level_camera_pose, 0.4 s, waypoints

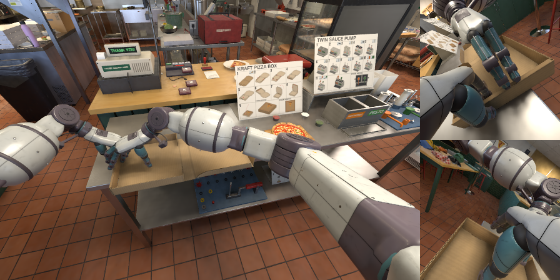R -324 551 455, -23 97 -6, -95 -24 -22, 119, tips 21 -14 152, 30 130 153, 6 131 155. L -411 586 518, 0 100 0, -97 0 -22, 3, tips 23 -50 151, 31 -73 153, 6 -73 153. Base. Head -11 42. Camera 611, 0 67 74, 100 0 0
R419638364477597494405476478119t500500500i500500500m500500500 L397647380500600500403500478003t500500500i500500500m500500500 B500500500 E500500

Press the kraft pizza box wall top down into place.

R420643363474596493407473477119i500500501 L398647379500600500403500477000t502472488i499519492m501511495
